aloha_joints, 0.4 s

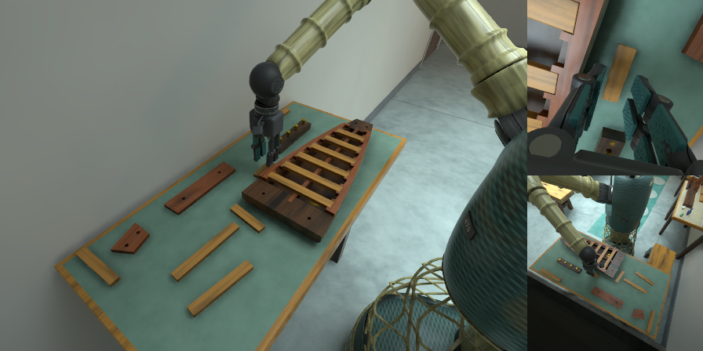R joints 133 36 40 113 -64 -60 -18, 682 -186 60, 0 0 -100, 95 -31 0, 32. Torso joints 475. Base. Camera 492 467 587, 22 -71 -67, -96 -29 0
[2.317, 0.636, 0.692, 1.970, -1.111, -1.050, -0.312, 0.29, 0.475, 0.000, 0.000, 0.000]

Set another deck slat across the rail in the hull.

[2.296, 0.635, 0.691, 1.971, -1.134, -1.033, -0.293, 0.29, 0.474, 0.000, 0.000, 0.000]
